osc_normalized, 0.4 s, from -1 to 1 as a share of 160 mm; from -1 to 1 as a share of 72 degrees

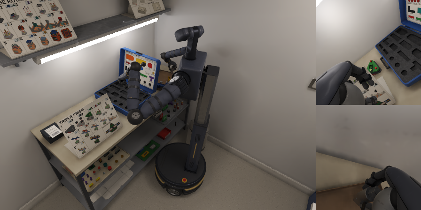R 325 -677 74, -3 -1 -100, -75 -66 3, 21, tips 15 30 124, 25 66 125, 6 66 125, -10 40 60, -21 40 54. L 438 201 388, -1 0 -100, -94 34 1, 21, tips 15 -29 125, 24 -65 125, 7 -65 125, -10 -41 66, -21 -39 60. Base. Camera -119 1250 1192, 23 -74 -64, -95 -31 2

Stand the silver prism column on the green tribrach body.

[0.422, 0.113, 0.343, -0.036, -0.012, 0.258, 0.87, -0.013, -0.059, 0.033, 0.005, 0.032, 0.014, 0.001, 0.032, 0.015, 0.001, 0.010, -0.015, -0.002, 0.006, -0.009, 0.000, 0.000, 0.000, 0.000, 0.000, 0.000, 0.55, 0.000, 0.000, 0.000, 0.000, 0.000, 0.000, 0.000, 0.000, 0.000, 0.000, 0.000, 0.000, 0.000, 0.000, 0.000, 0.000, 0.000, 0.000]
